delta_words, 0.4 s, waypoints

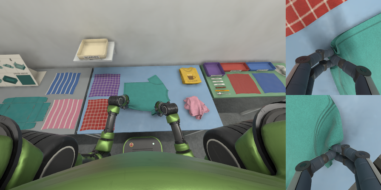R 130 816 276, 1 100 -1, 56 -1 -83, 0, tips 0 -3 140, 12 6 144, -12 7 144. L -148 832 340, -1 100 -1, 50 1 86, 0, tips 0 3 140, 12 -8 144, -12 -1 143. Base. Camera 1622, 0 88 48, 100 0 0

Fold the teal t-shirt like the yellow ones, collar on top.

R up 40 away 40 tipaway 0t500520487i500482490m500481490 L left 2 up 18 away 6 tipaway 0t500480487i500520489m500513492 B500499500
